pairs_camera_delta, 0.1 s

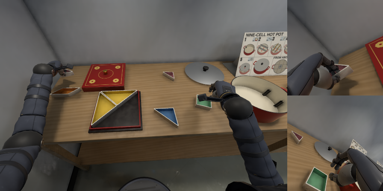R 344 -9 582, 15 26 95, 28 -94 21, 14, tips 15 32 125, 24 61 125, 6 61 126, -10 40 66, -21 39 60. L -503 -141 732, -16 33 93, 36 90 -26, 0, tips 15 -38 124, 24 -53 126, 6 -53 125, -10 -42 56, -22 -42 51. Base. Camera 560, 0 -67 -74

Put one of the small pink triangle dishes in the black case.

R: position x=+0 y=+0 z=+0 grip=+1 thumb thumb_x=+1 thumb_y=+0 thumb_z=+0 middle middle_x=+0 middle_y=+0 middle_z=+0 ring ring_x=+0 ring_y=+0 ring_z=-1 little little_x=+0 little_y=+0 little_z=-1 | L: position x=+45 y=+10 z=-13 rotation rx=-0.3 ry=+4.2 rz=+4.4 thumb thumb_x=+2 thumb_y=-10 thumb_z=-3 index index_x=-1 index_y=+5 index_z=-2 middle middle_x=+0 middle_y=+4 middle_z=-2 ring ring_x=+0 ring_y=+0 ring_z=+1 little little_x=+1 little_y=+0 little_z=+1 | base forward=+0 left=+0 turn_left=+0.0
